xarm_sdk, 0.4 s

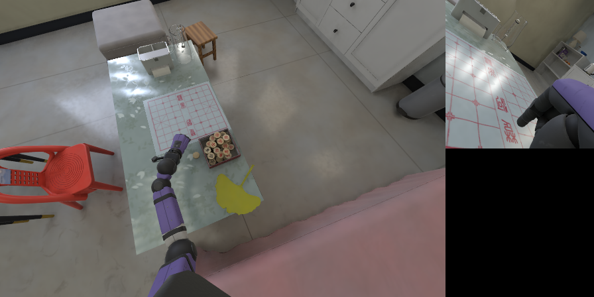R 439 378 62, 35 13 -93, 87 31 37, 28, tips 15 15 122, 15 80 123, 6 36 87, -8 31 78, -18 33 70. Base. Camera 249 26 815, 32 17 -93, 47 -88 0
arm.set_servo_cartesian([438.9, 378.1, 62.1, 158.3, 0.0, 109.8])
arm.set_gripper_position(256)
arm.move_thumb(15.0, 15.0, 121.8)
arm.move_index(15.3, 79.9, 123.1)
arm.move_middle(5.9, 36.2, 86.9)
arm.move_ring(-8.3, 31.1, 78.0)
arm.move_little(-18.3, 32.6, 70.1)
base.move(0.0, 0.0, 0.0)

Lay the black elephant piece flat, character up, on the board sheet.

arm.set_servo_cartesian([428.2, 358.2, 58.2, 160.5, -11.9, 95.7])
arm.set_gripper_position(258)
arm.move_thumb(15.0, 14.8, 121.8)
arm.move_index(15.2, 80.1, 123.1)
arm.move_middle(5.7, 36.7, 86.9)
arm.move_ring(-8.7, 30.9, 78.4)
arm.move_little(-18.0, 32.2, 70.6)
base.move(0.1, -0.1, 0.0)
